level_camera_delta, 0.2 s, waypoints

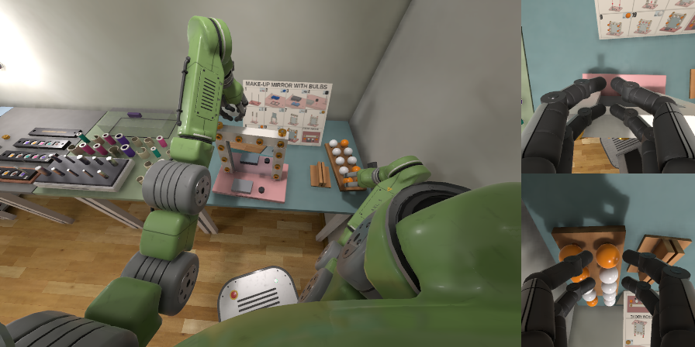R 384 601 385, -2 88 47, -100 0 -4, 33, tips 19 -25 146, 18 25 147, -18 25 147, -18 -25 147. L -93 378 520, 6 94 34, 98 0 -17, 4, tips 19 10 146, 18 -10 146, -18 -10 146, -18 10 146. Base. Camera 1467, 0 82 57, 100 0 0

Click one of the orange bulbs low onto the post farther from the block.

R500506503500500500501i500500500m500499500r500500500 L500500500500500500501t500500500i500500500m500500500r500500500 B500500500
